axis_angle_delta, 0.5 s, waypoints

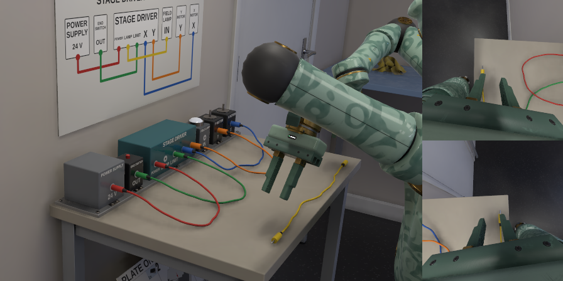R 376 -272 91, 11 -49 -87, -98 -20 -1, 32. L 379 194 95, 13 48 -87, 98 -22 3, 32. Base. Camera 30 1181 541, 43 -84 -32, -88 -47 6

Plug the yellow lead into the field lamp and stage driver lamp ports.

right position: -1.3 -0.2 -4.7; rotation: -0.02 0.10 -0.99 11.1
left position: -1.9 1.7 -5.0; rotation: 0.01 0.07 1.00 13.1
base: 0.0 0.0 0.0
